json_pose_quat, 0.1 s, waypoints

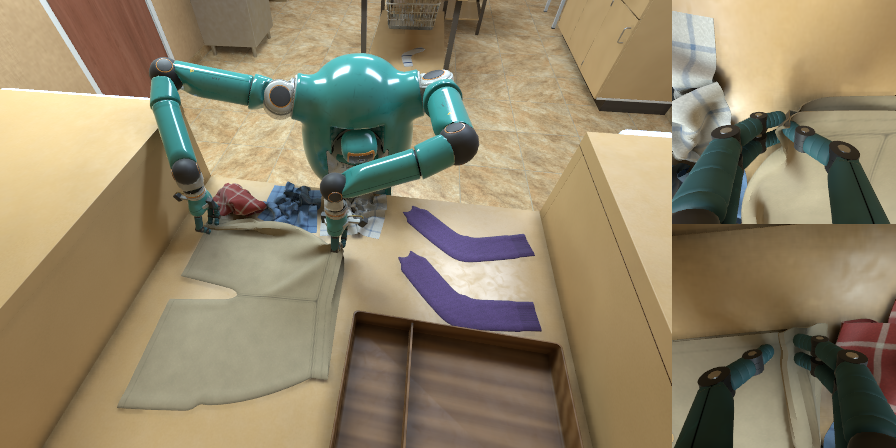R 315 -480 21, -1 -4 -100, -98 19 0, 21, tips 0 -20 146, 12 18 147, -12 18 146. L 421 -57 53, 0 0 -100, 98 -19 0, 0, tips 0 7 142, 12 -6 144, -12 -7 145. Base. Camera 1028 -7 878, -64 -6 -77, -3 100 -5
{"right": {"position": [0.315, -0.480, 0.021], "rotation": [0.018, 0.637, -0.770, 0.014], "gripper": 0.021, "thumb": [0.000, -0.020, 0.146], "index": [0.012, 0.018, 0.147], "middle": [-0.012, 0.018, 0.146]}, "left": {"position": [0.421, -0.057, 0.053], "rotation": [0.002, 0.771, 0.637, 0.002], "gripper": 0.000, "thumb": [0.000, 0.007, 0.142], "index": [0.012, -0.006, 0.144], "middle": [-0.012, -0.007, 0.145]}, "base": [0.000, 0.000, 0.000]}

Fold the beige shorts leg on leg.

{"right": {"position": [0.315, -0.480, 0.023], "gripper": 0.033, "thumb": [0.000, -0.025, 0.145], "index": [0.012, 0.025, 0.146], "middle": [-0.012, 0.025, 0.146]}, "left": {"rotation": [0.002, 0.774, 0.633, 0.001], "thumb": [0.000, -0.008, 0.134], "index": [0.012, 0.006, 0.138], "middle": [-0.012, 0.006, 0.139]}}
